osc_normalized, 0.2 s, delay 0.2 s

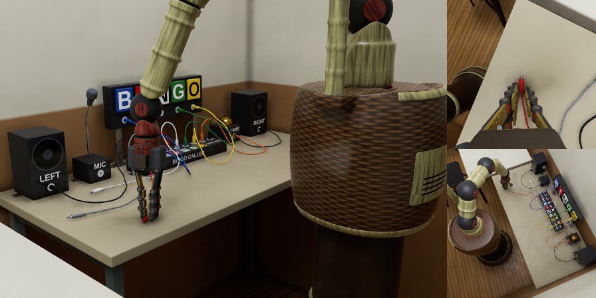R 346 467 801, -6 6 -100, 81 58 -1, 14. Base. Camera -696 1089 1308, 73 -62 -27, -65 -76 0

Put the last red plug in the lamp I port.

[0.002, 0.000, -0.002, 0.000, 0.000, 0.000, 0.99, 0.000, 0.000, 0.000]
